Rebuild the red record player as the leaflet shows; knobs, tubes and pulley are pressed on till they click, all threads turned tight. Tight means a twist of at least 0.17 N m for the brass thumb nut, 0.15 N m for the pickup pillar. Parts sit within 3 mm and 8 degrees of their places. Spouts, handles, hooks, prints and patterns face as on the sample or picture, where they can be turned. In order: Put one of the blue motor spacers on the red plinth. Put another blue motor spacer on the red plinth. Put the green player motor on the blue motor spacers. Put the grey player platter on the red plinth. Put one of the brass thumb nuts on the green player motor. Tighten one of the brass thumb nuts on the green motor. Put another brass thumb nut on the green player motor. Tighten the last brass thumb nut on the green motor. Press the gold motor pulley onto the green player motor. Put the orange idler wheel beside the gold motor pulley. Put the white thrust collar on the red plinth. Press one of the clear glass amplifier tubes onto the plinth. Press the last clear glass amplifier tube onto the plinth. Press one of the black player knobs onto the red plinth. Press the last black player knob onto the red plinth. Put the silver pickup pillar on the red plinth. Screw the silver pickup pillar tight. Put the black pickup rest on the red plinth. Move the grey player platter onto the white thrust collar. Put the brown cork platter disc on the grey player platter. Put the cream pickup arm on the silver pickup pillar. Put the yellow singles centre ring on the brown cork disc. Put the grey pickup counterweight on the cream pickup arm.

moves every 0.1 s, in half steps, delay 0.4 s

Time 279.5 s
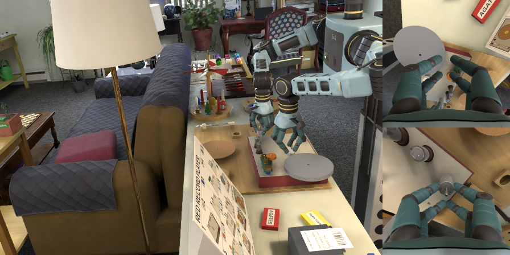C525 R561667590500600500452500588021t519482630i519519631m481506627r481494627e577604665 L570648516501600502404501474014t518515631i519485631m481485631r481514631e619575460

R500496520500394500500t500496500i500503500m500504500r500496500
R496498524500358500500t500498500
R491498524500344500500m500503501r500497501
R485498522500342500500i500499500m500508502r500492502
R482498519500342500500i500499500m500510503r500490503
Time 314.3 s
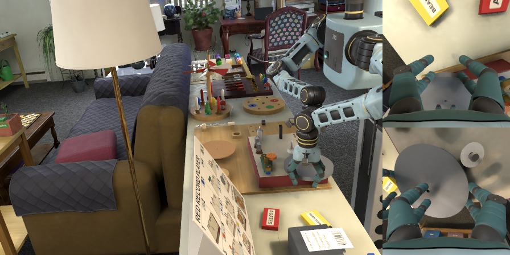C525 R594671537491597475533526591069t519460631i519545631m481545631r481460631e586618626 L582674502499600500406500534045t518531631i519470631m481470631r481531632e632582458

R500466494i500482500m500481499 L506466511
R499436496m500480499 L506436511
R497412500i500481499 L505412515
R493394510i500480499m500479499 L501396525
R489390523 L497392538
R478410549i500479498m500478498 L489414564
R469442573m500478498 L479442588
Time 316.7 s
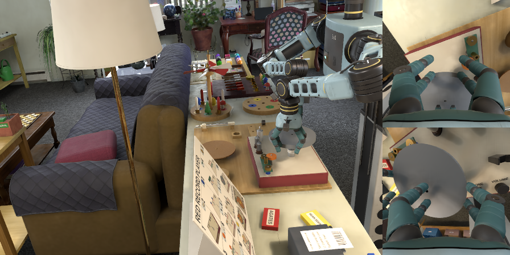C525 R585652562492597476533526591066t519460631i519542631m481542631r481460631e579614649 L572655526500600499406500534045t518531631i519470631m481469631r481531631e609577464

R497506492 L507506510m500500501
R497508492i500476497 L509508511m500500501
R497510492i500476497 L509510511
R497510492 L507510513
R497510492 L507510513
R497508492 L507510513
R498508493 L509510514
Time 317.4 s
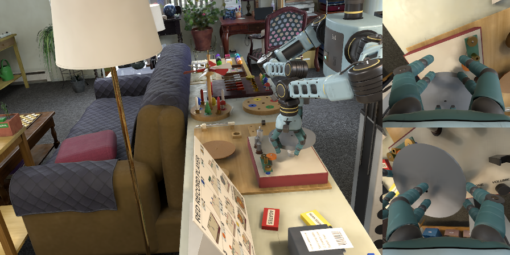C525 R585653562492597476533526591065t519460631i519541631m481541631r481460631e580614650 L572656526499600499406500534045t518531631i519470631m481469631r481531631e609577464

R498510490i500476497 L507512513m500500499
R498510490m500475497 L507510513
R498508490 L509510511r500499500
R497508492 L509510511
R498508490 L509510511
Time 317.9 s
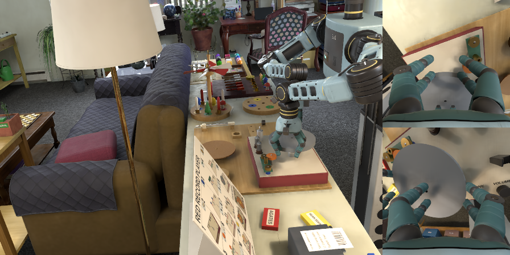C525 R585656562491597476533526591065t519460631i519540631m481541631r481460631e580615650 L572658526500600499406500534045t518531631i519470631m481469631r481531631e608578464

R498508490 L507510513
R498508490 L507510513
R498510490 L507510513
R498510490 L509510511m500500501
R497510489 L509510511
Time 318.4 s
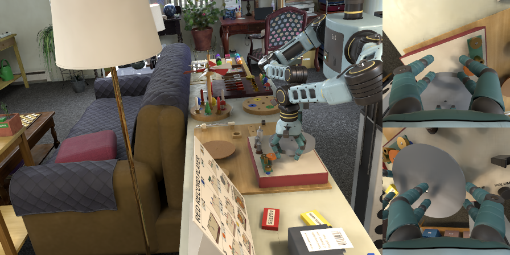C525 R585658562491597476533525591064t519460631i519540631m481540631r481460631e581615650 L572661526500600499406500534045t518531631i519470631m481470631r481531631e607579464

R497508489 L509510511
R497508489 L507510513
R498508490i500477497 L507510513
R498508490 L507510513r500498500
R498508490 L509510511
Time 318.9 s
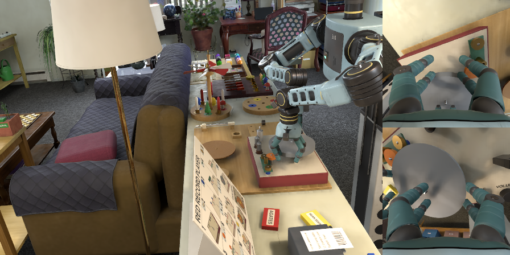C525 R585661562492597476533525591064t519460631i519540631m481540631r481460631e581616651 L572663526500600499406500534045t518531631i519470631m481470631r481531631e607579465

R496506490 L509508511
hold
Lm500500499
hold
R498498490 Lm500499499
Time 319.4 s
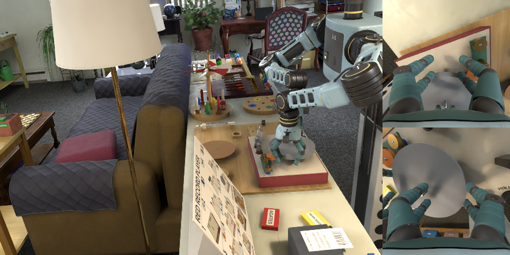C525 R585663562491597476533525591064t519460631i519540631m481540631r481460631e582617651 L572666526500600499406500534045t518531631i519470631m481470632r481531631e606580465

hold
L507500510r500498500
R500498497m500476497 L504500504
R501498504 L503500497
R506498511i500478497 L500500489m500500501r500498500
R507498513i500481497m500479497 L498498484
R504498507i500485497m500483497 L497498486
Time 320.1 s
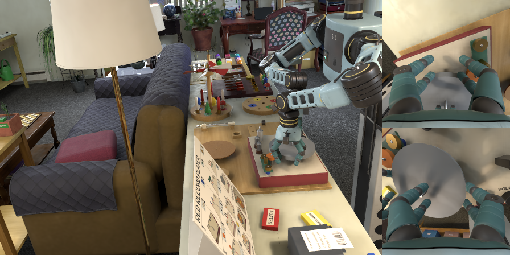C525 R585664562492597476533525591064t519460631i519540631m481540631r481460631e582617651 L572666526499600499406500534045t518531631i519470631m481469630r481531631e606580465

Ri500491498m500489498
Ri500495499m500494499 L500500494r500501500
R500498497i500499500m500497499
Ri500501500m500500499
Ri500504501m500502500
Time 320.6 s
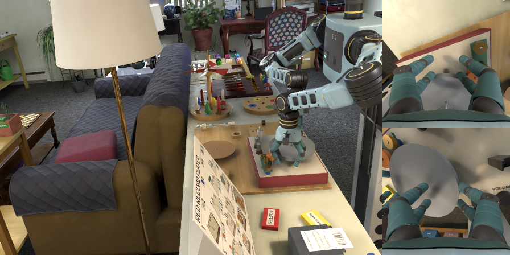C525 R586664565491596475533527591051t519460631i519527630m481527630r481460631e582617654 L572666525500600500406500534045t518531631i519470631m481469631r481529631e608580464

Ri500506501m500504501
Ri500507501m500506501
Ri500508500m500507501
Ri500507500m500508500
R501496504i500505500m500507500 L501496501
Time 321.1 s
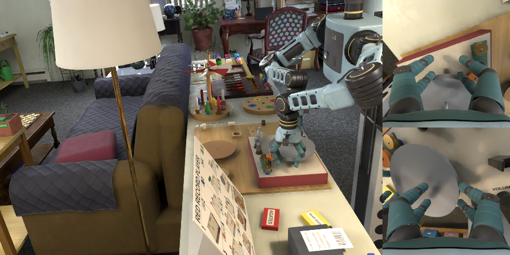C525 R586664564491596474533527590054t519460631i519530631m481529630r481460631e582617654 L572666524500600500406500534045t518531631i519470631m481469631r481530631e608580464

R496480504i500503500 L500480503
R486462509i500502500 L493460507
R455446521503498500500 L469440523500498500500
R421440535504494499500 L440432539500494500500
R389448549504492499500 L409448560499492499500
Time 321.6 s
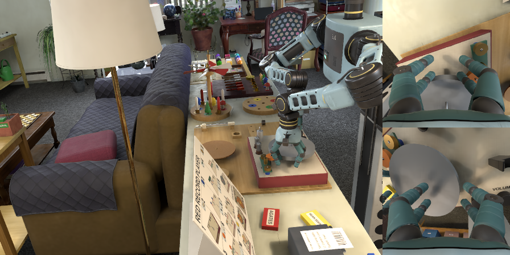C525 R586663564491596474533527590063t519460631i519539631m481539631r481460631e582617654 L572666524500600500406500534045t518531631i519470631m481469631r481530631e608580464

R370462558506490497500 L388476573499490499500
R360478562507490498500 L379506580500490500500
R358488564507490498500t500494500i500506500m500506500r500494500 L376526580500488503500
R363498562506490500500t500482500i500518500m500518500r500482500 L380536579500488503500e407516602
R368506559506490500500t500478501i500525500m500525500r500475500 L383542576500488503500
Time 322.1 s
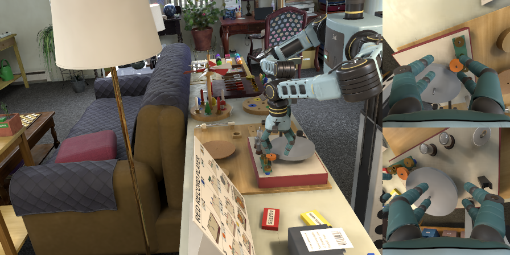C525 R573653570492597476530525592064t519460631i519540631m481540631r481460631e579611658 L562656530501600500405501531045t518531631i519470631m481469631r481530631e602577467

R375514558507490501500t500483500 L390544571500490503500
R384524552507490501500t500490499 L395546569500492503500
R396538547 L405546561500492503500
R412550540504494501500 L415546554500492503500
R431562531504496501500 L434544542
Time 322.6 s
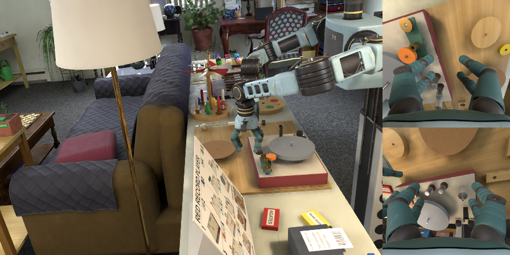C525 R544652582496598480524520595102t519440632i519559632m481559632r481441632e577604663 L537661545502600499403502524045t518531631i519470631m481469631r481530631e581579487

R451568522504496501500 L452538529501496504500
R471566513 L473526516
R487558507 L489514506
R497538503
hold
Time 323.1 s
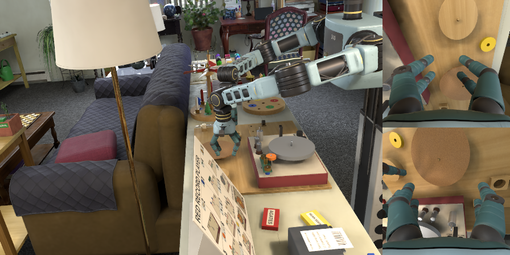C525 R526660590498598483519517597112t519434631i519566631m481566631r481434631e576603660 L519670556502600499402502519045t518531631i519470631m481469631r481530631e572587508

L504500499499500501500
R503502500
hold
hold
hold
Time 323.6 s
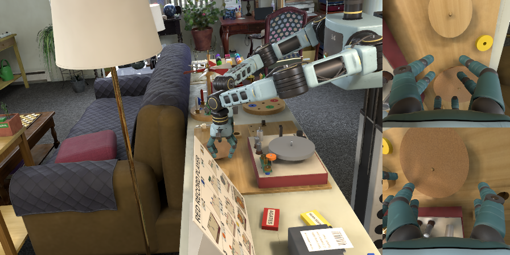C525 R522670592497599484518516597112t519434631i519566631m481566631r481434631e576605656 L516673559500600500402500518045t518531631i519470631m481469631r481530631e571590513

hold
L501498499
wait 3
B501500500
B507500500
B517500501
B526500502
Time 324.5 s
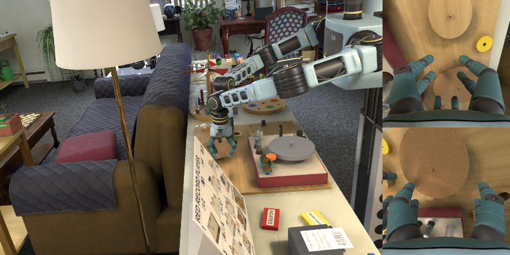C525 R522671592497599484518516597112t519434631i519566631m481566631r481434631e576606656 L516673558500600499402500518045t518531631i519470631m481469631r481530631e571590513

B526500502
B517500501
hold
hold
hold
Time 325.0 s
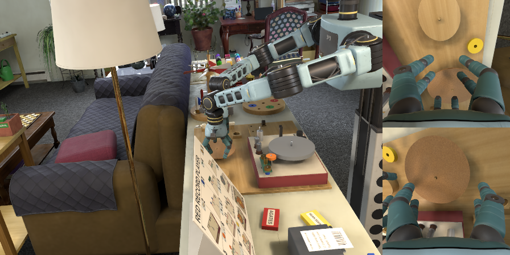C525 R517670592497599484518516597112t519434631i519566631m481566631r481434631e570606655 L511673558500600499402500518045t518531631i519470631m481469631r481530631e565590513

hold
hold
hold
hold
hold
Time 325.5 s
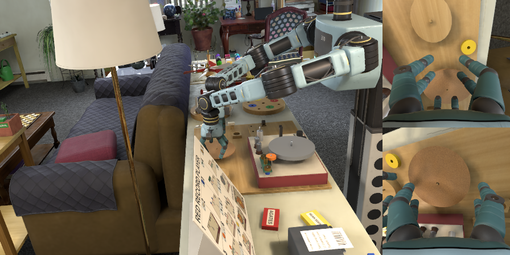C525 R513670592497599484517516597112t519434631i519566631m481566631r481434631e566606656 L507672558500600499402500518045t518531631i519470631m481469631r481530631e561590512

hold
hold
hold
hold
hold
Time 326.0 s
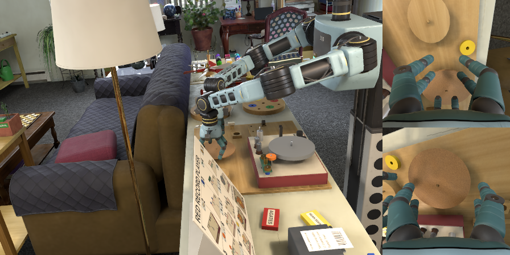C525 R512671592497599484518516597112t519434631i519566631m481566631r481434631e566606656 L506673558500600499402500518045t518531631i519470631m481469631r481530631e561590513

hold
hold
R503506500 L503506500
R501516501 L501514499
R501524499 L501524499
R500526500 L501526499
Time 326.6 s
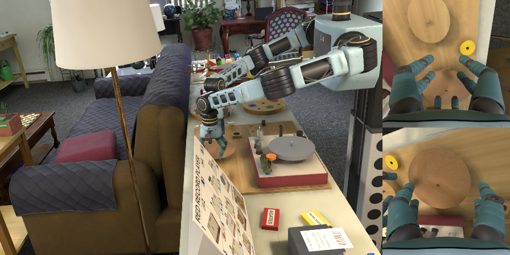C525 R512671592497599484518516597112t519434631i519566631m481566631r481434631e566606656 L506673558500600499402500518045t518531631i519470631m481469631r481530631e561590513

R501528499 L500528500
R501528499 L501528501
R501524496 L503522503501500501500
R501516493 L504516507
R500508492 L504508510
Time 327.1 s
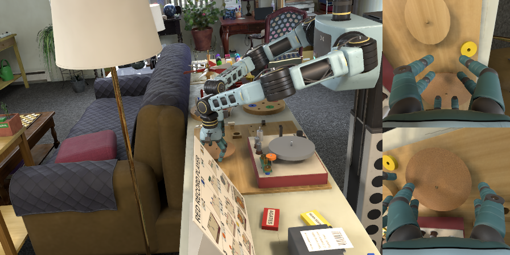C525 R511674592497599484518516597112t519434631i519566631m481566631r481434631e566607655 L506676557500600499402500518045t518531631i519470631m481469631r481530631e561592514

R500502489 L504504513
R500500489 L504500513
R500498489 L504498513
hold
hold
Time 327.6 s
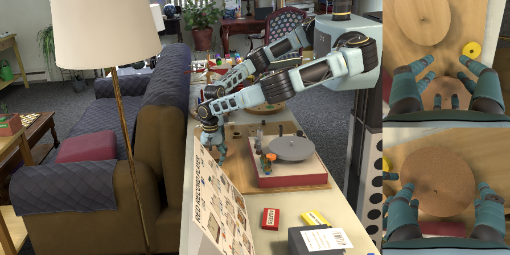C525 R511678591497599484518516597112t519434631i519566631m481566631r481434631e566608652 L506681558500600500402500518045t518531631i519470631m481469631r481530631e562595516

Ri500498501
R503498497500500500500i500497501m500497501
Ri500496501m500496501
Rm500495501
Ri500495502m500495502
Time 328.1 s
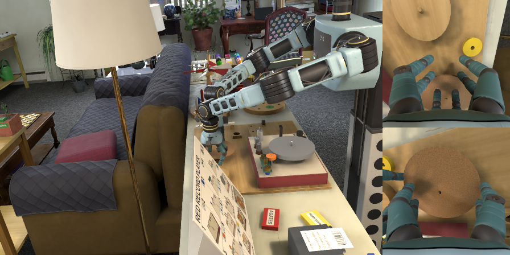C525 R511679589497599484518516597112t519434631i519568630m481569630r481434631e566608650 L506681560500600500402500518045t518531631i519470631m481469631r481531631e562595517

Rm500495502 Lm500500499
R501498496i500494502m500494502 L504498504r500500499
hold
Ri500494503m500494503
Ri500493503m500493503
Lr500499500
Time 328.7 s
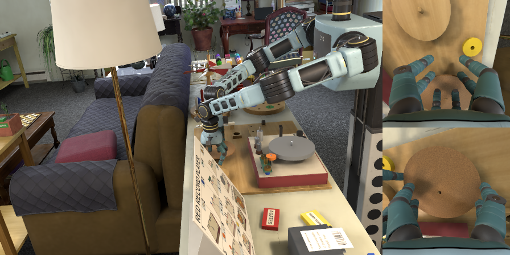C525 R511679589497599485518515597112t519434631i519568630m481568630r481434631e566608650 L506681560500600500402500517045t518531631i519470631m481469631r481531631e562595517

Ri500492503m500492503
hold
R503494497i500492503m500491503 L504496504m500500501
R503480497i500491503 L504482504
R504460496m500491503 L504462504r500499501
R510432493499502501500i500491503m500491503 L509432503500504500500
R520410488500506500500 L516408498500508500500
R538396478500512500500m500491503 L528396491500514500500r500498500
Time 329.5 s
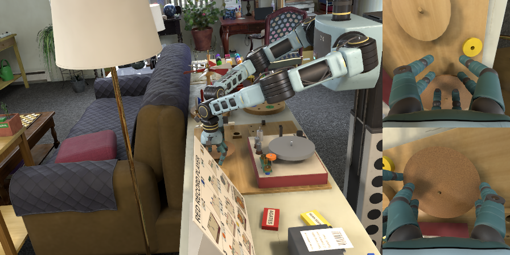C525 R511679589497599485518515597112t519434631i519568631m481568630r481434631e566608650 L506681560500600500402500517045t518531631i519470631m481470631r481531631e562595517

R560398469500518500500 L544396484501520499500
R583410457497526500500i500491503 L559410473501528499500
R601426450497532500500 L572426469501534499500
R612444444499536499500m500490504 L580446466501538499500
R618460441499538499500 L584460464501540499500
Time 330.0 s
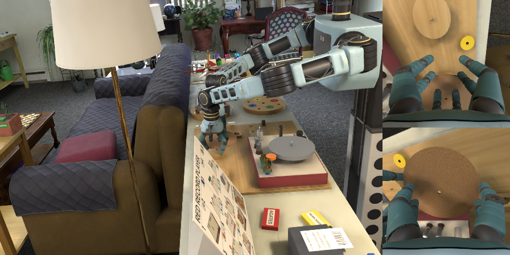C525 R514664587496599486522515596112t519434631i519567631m481567631r481434631e565604654 L508667559499600499402499521045t518531631i519470631m481470631r481531632e561587511

R622474437499540499500 L588474466500542497500r500498499
R622484437499540499500i500490504 L591484466500542497500m500500499
R622490437499540499500m500489504 L593490467500542497500
R620496438499540499500e507530443 L593496470500542497500e541488445
R619498440500540500500i500489504e510532438 L591498471500540497500
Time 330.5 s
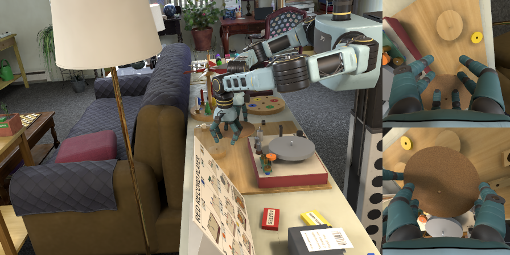C525 R534651578493599487544515589112t519434631i519567631m481567631r481434631e564602657 L522654551499600500410499543045t518531631i519470631m481469631r481531632e567579494

R615500441499538501500m500488503 L591500474500540497500
R609500444499536501500 L589502477500538497500m500501500
R605502446497536500500i500489503 L587504478500538497500
R599504449497534500500e511508428 L585506481500536497500
R591508452499532499500i500489503e509500431 L580508483500532497500
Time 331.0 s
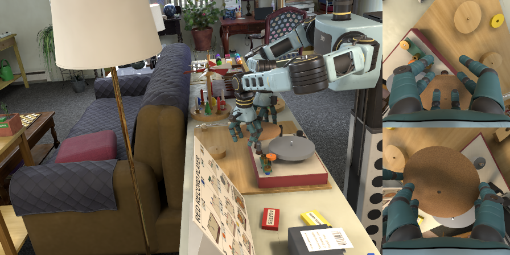C525 R556650567490599489565515575112t519434631i519567631m481567631r481434631e565607648 L537653545499600500424499565045t518531631i519470631m481469631r481530631e575576482

R576514459499526501500 L570514487500528497500r500499500
R559518468500520500500 L558518492500522497500m500502501
R536514482499514501500 L540514496
hold
R504502499 Lm500502500
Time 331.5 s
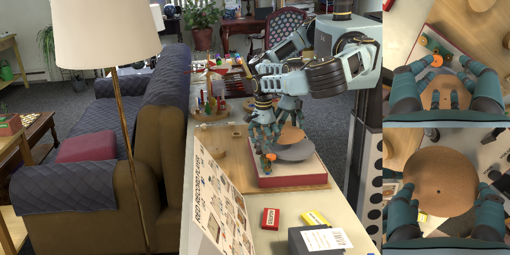C525 R579651555487599492582515555112t519434631i519566631m481565631r481434631e568610634 L554654539499600500444499583045t518531631i519470631m481469631r481530631e584576473

hold
hold
hold
Rm500491504 Lm500502499
hold
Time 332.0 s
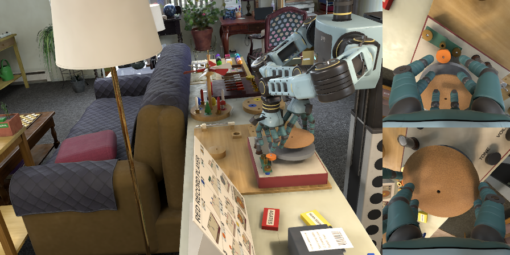C525 R585653552487599493586515549112t519434631i519566631m481565631r481434631e570611628 L560656538500600500450500587045t518531631i519470631m481469632r481531631e587578471

hold
R497502500 L506502506
R497506500 L506506506
R497508500m500491503 L507508504
R496510501 L507510504
R496510501m500491502 L507510504r500499501
R497512503 L507512504
R499512501 L507512504
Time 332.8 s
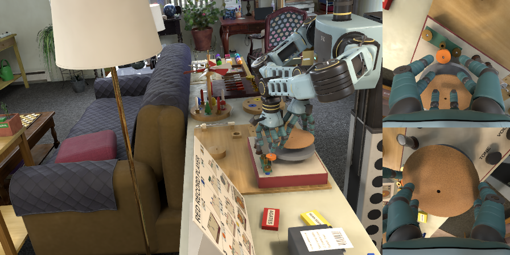C525 R585654552487599493586515549112t519434631i519566631m481566632r481434631e570611628 L560657538500600500450500587045t518531631i519470631m481469631r481531631e587578471

R497512500 L507512504
R497512500 L507512504
R497512500m500492503 L507512504500500500500r500498499
R497512500 L507512504
R497512500 L507512504
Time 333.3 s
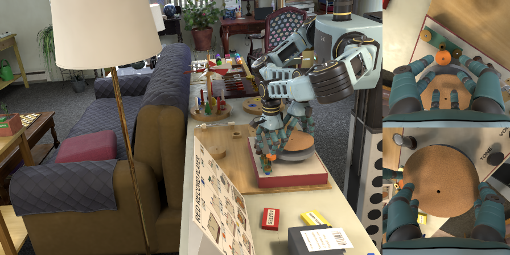C525 R585656552487599493586515549112t519434631i519566631m481565631r481434631e570612628 L560659538500600500451500587045t518531631i519470631m481469631r481531632e587579471

R497512500 L507512504
R499512501 L507510504
R499510501 L507510504r500499499
R497510500i500490504 L507510504
R497510500 L507512504
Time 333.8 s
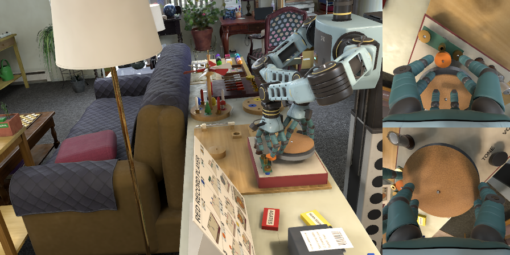C525 R585659552487599493586515549112t519434631i519566631m481566631r481434631e570613628 L560662538499600500451500587045t518531631i519470631m481469631r481530631e586580471

R501498501500500500500 L503498503500500500500
R499498501 L504498504
hold
Rm500493502 Lr500499501
R499498501i500491503m500494502
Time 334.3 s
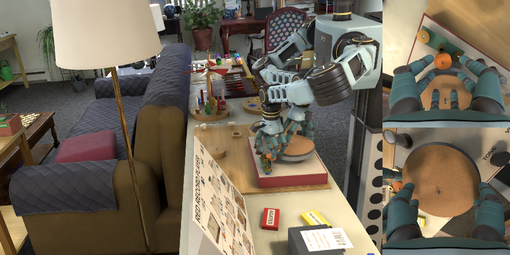C525 R585661552487599493586515549112t519434631i519566631m481566631r481434631e571613629 L560663538500600500451500587045t518531631i519470631m481469631r481531630e586580472

Lm500502501
Ri500491502
R499500501 L506500503
R501500504m500495501 L501500501r500499500
R506500506 L499500499
R507500507 L494500497
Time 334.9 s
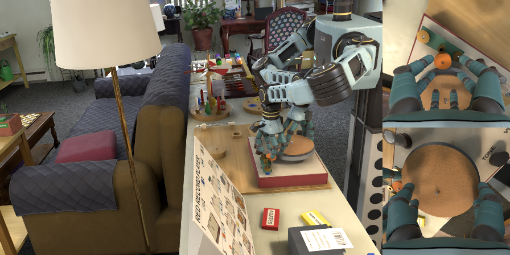C525 R585660552488599493586514549112t519434631i519565632m481565632r481434631e571613629 L559663538499600500450500587045t518531631i519470631m481469631r481531631e586581472

Ri500493502m500497501
R504500504i500496502m500499501 Lm500501499
Ri500498501m500502500
Ri500499501m500504499 Lm500499500r500501500
Ri500501500m500504499
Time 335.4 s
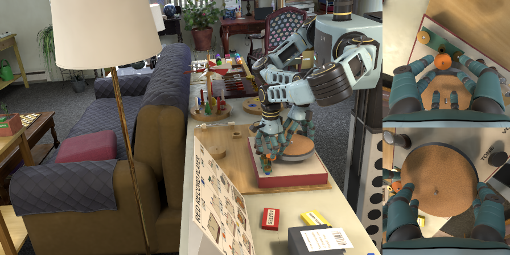C525 R586660552487599493586515549112t519434631i519563632m481563632r481434631e571614629 L559663538500600500451500587045t518531631i519470631m481470632r481531631e586580472

Rm500503499
Ri500502499 Lm500499500
Ri500503498
Ri500504498
L501498504
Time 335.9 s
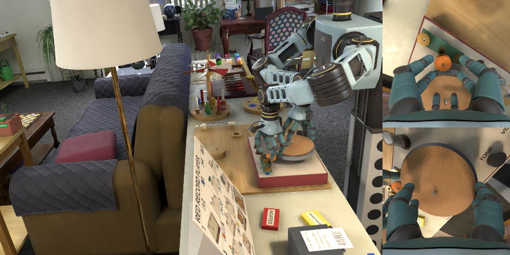C525 R586660553487599493586515549111t519434631i519561633m481564632r481434631e571614629 L559663537500600500450500587045t518531631i519470631m481470631r481530631e586581472

hold
hold
Ri500501500
hold
hold
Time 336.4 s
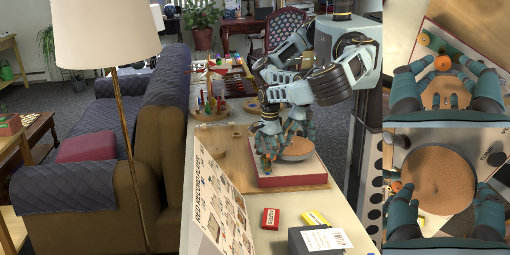C525 R586660553487599493586515549112t519434631i519565631m481566631r481434631e571614629 L559663537500600500450500587045t518531631i519470631m481469631r481531631e586581472

R497478509499498501500 L484484499
R486458520500494500500 L463466495
R460446550501486499500 L430440489
R432448582503476497500 L411424486
R409466609503468497500 L412424488501500499500
R396486625504462496500 L428438492
R391504631506460497500 L457460495
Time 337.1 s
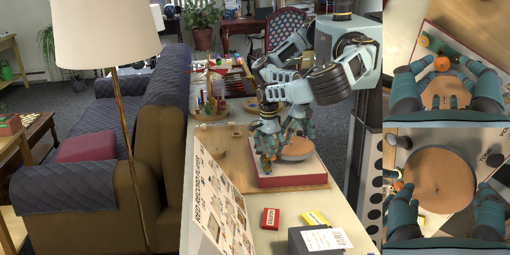C525 R586658553487599492585515550112t519434631i519566631m481566631r481434631e570613630 L556661537500600500450500587045t518531631i519470631m481469631r481531631e586580472

R391516631506460497500 L482480499
R392524629506460497500
R392530629506460497500
R391534631506460500500
R392538629506462500500t500506500i500494500m500494500r500506500
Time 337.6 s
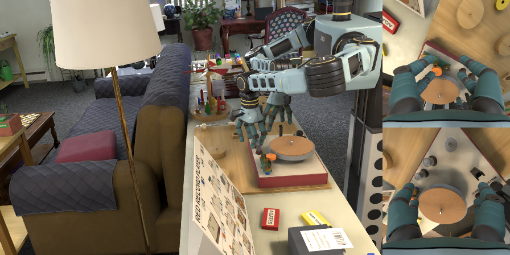C525 R568652574491599492573512567112t519434631i519566631m481566631r481434631e565606654 L541648535501600501450500587045t518531631i519470631m481469631r481531631e584575473

R394540631506462500500t500513500i500488500m500488500r500512500
R394542628506462500500t500512500i500488500
R394542628506460500500t500512500i500489500m500490499r500510499
R394542628506460500500t500512500i500489500m500490499r500510499
R394542628507460501500t500512500i500489500m500489500r500511500
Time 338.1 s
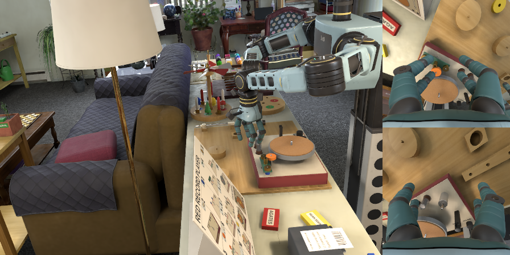C525 R548657597495600493554509584112t519434631i519566631m481566631r481434631e571601677 L540648534500600501450499587045t518531631i519470631m481469631r481531631e583575474

R395542627507460501500t500512500i500489500m500488500r500512500
R398542624507462501500t500512500i500489500m500488500r500512500
R402540617506464503500t500512500i500489500m500489500r500512500
R418532596506470503500t500512500i500489500m500488500r500512500
R439524572504476504500t500511500i500488500m500488500r500512500
